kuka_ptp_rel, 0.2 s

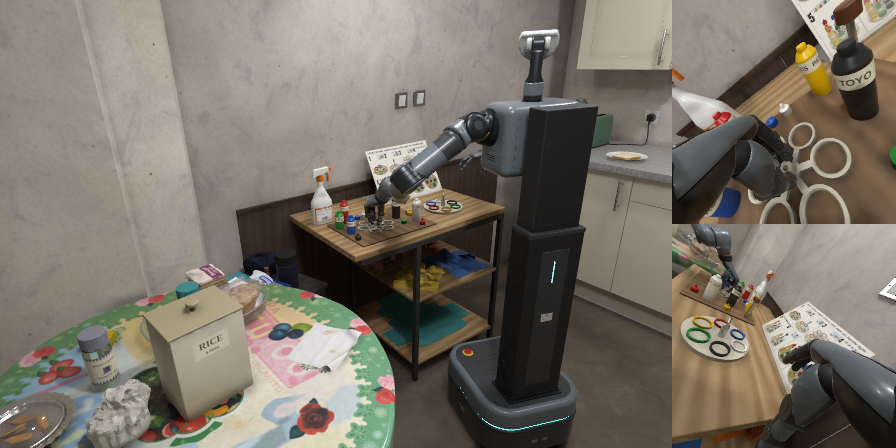R joints 55 26 -22 38 92 -72 -78, 707 -160 135, 7 28 -96, 26 92 29, 96, tips 17 -13 122, 29 106 123, 6 107 125, -18 107 121. L joints -21 62 -18 109 11 -44 69, 440 455 33, 1 0 -100, -91 -42 -1, 12, tips 17 -31 124, 25 -61 125, 6 -59 125, -13 -41 62. Torso joints 745. Base. Camera -1325 985 762, 91 -18 -37, -21 -98 -5

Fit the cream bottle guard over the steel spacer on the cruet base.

R: PTP_REL {A1 -0.13, A2 0.08, A3 0.01, A4 0.25, A5 0.01, A6 0.00, A7 0.09}
R: GRIP(95.5)
L: PTP_REL {A1 -2.32, A2 3.51, A3 3.51, A4 4.78, A5 3.44, A6 -2.37, A7 -0.08}
L: GRIP(0.5)
L: SET_ring({ring_x 0.0, ring_y 0.0, ring_z -1.6})
